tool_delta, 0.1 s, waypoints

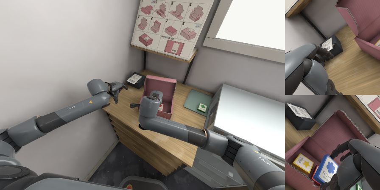R 77 499 401, 19 96 22, 26 -26 93, 42, tips 18 6 124, 27 84 125, 6 45 63, -14 43 57. L -144 513 482, 7 98 16, -39 18 -90, 71, tips 17 13 122, 29 -105 124, 6 -44 74, -13 -40 67. Base. Camera 1376, 0 73 68, 100 0 0

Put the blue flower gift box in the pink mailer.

R509538548516500499485t500512500i499490500m500500500r500499501 L500500499500500500499t500500500i500501500m500500500r500500500 B500500500
